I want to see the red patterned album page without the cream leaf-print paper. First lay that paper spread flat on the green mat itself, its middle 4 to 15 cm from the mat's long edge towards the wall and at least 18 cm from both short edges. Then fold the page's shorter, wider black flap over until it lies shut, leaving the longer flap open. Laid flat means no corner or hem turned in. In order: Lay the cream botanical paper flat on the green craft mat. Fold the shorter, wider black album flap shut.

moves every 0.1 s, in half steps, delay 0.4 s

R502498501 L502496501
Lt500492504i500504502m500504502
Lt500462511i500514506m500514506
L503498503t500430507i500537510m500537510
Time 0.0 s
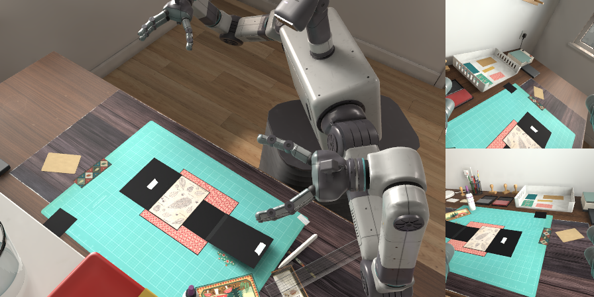C550 R471687510473528408404500528126t500425646i512574647m488574647e529742608 L530654366405528511501465594126t500575645i512426647m488426647e613727350

Lt500408489i500558507m500558507
Lt500420476i500546504m500546504
R503496503
hold
Lt500485490i500509499m500509499
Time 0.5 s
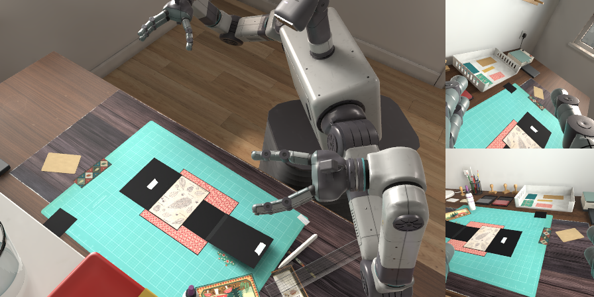C550 R471687510473528408404500528126t500425646i512574647m488574647e529742608 L530654366405528511501465594063t500527657i512447654m488447654e613727350

Lt500486490
L498502506496502499500t500487491i500510500m500510500
L487510513488506498500t500487490
L477522522481510498500
L469534529474514497500t500486488i500510499m500510499
L465538531470516496500i500510499m500510499
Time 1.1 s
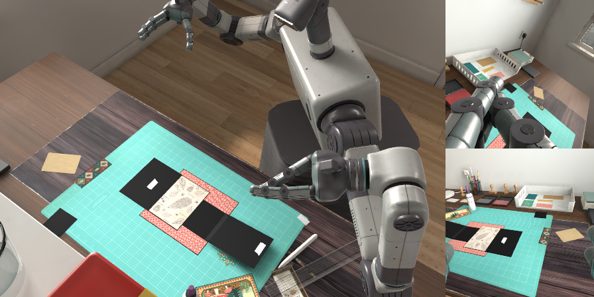C550 R471687510473528408404500528126t500425646i512574647m488574647e529742608 L530654366405528511501465594000t500477642i512475657m488475657e613727350

R502498501 L463538532468516495500t500485487
L463540532468516495500i500509499m500509499
L465542533470516496500i500508499m500508499
L468542533470518496500t500485487
L471542533470518496500
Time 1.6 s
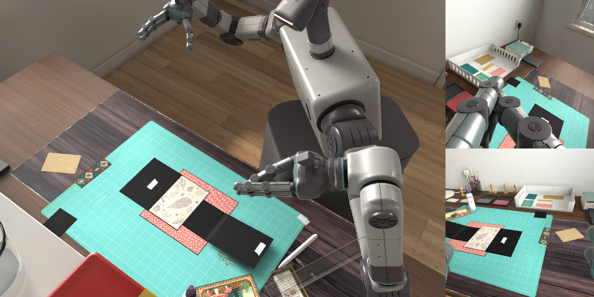C550 R471687510473528408404500528126t500425646i512574647m488574647e529742608 L523662372407533515510483598000t500479643i512475658m488475658e613728350

L471546533470518496500t500486487
L472544531470518496500t500485487i500506500m500506500
L473546533470518496500t500481482
L473548533470518496500t500485487
L476548532471520497500t500482483i500506500m500506500
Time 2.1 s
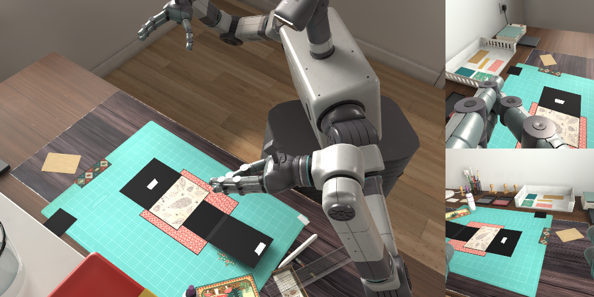C550 R471687510473528408404500528126t500425646i512574647m488574647e529742608 L513674380411543518525511596000t500479642i512475658m488475658e614727350

L479548529471520497500t500486486i500508499m500508499
L480550530471520497500
L482550529471520497500t500484485
L483550530471520497500t500484485i500508499m500508499
L483552530471520497500t500483484
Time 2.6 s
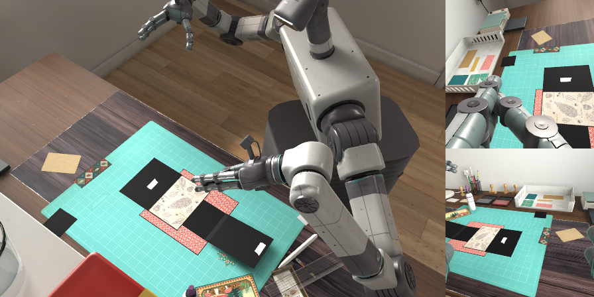C550 R471687510473528408404500528126t500425646i512574647m488574647e529742608 L505688389417552520542536583000t500478641i512473658m488473658e614724349

L484554529471522497500t500483483
L487554526473522496500t500483484i500506500m500506500
L488554524473522496500t500483484e494456488
L491554524473522496500t500483483e496452486
L493556525473524496500i500504500m500504500
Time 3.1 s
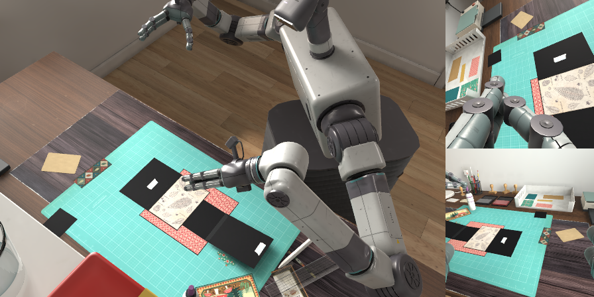C550 R471687510473528408404500528126t500425646i512574647m488574647e529742608 L500703397422560520558554561000t500481642i512477658m488477658e614719347

L494554523474524497500t500485485
L494552523475524495500t500485485i500504500m500504500
L495548522475524495500t500485486i500505500m500505500
L498546522475524495500
L501548521475526495500t500485485i500504500m500504500
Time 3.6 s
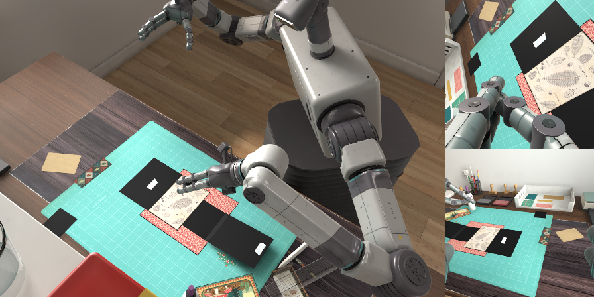C550 R471687510473528408404500528126t500425646i512574647m488574647e529741608 L496719403430568519570564531000t500480640i512475658m488475658e612709345

L502550520478524495500t500486486i500505500m500505500
L502552517480522496500
L501550511484518497500t500485486i500504500m500504500
L502542507488512498500t500486487i500504500m500504500e469464503
L503526503494508498500i500504500m500504500e476480504
